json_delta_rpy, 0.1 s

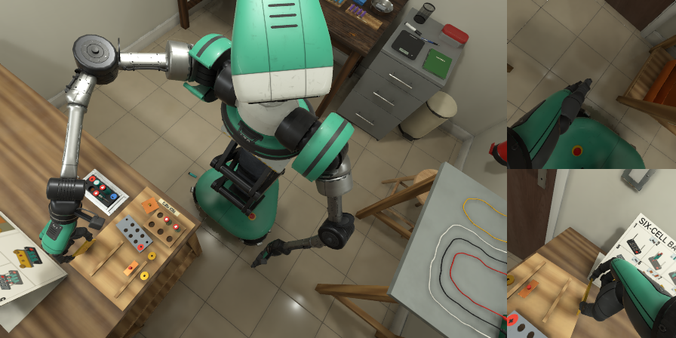R 649 -164 985, 1 10 -99, 100 7 1, 29, tips 16 17 124, 16 77 126, 7 45 63, -10 43 56, -22 42 51. L 267 236 470, 2 -80 -61, -39 -56 73, 30, tips 55 -104 75, 26 -144 97, 5 -153 102, -18 -145 98, -40 -123 85. Base. Camera 489 185 1798, -39 -14 -91, -60 79 14

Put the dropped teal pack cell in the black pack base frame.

{"right": {"position": {"x": 1.2, "y": -1.8, "z": -1.7}, "grip": 0.15}}
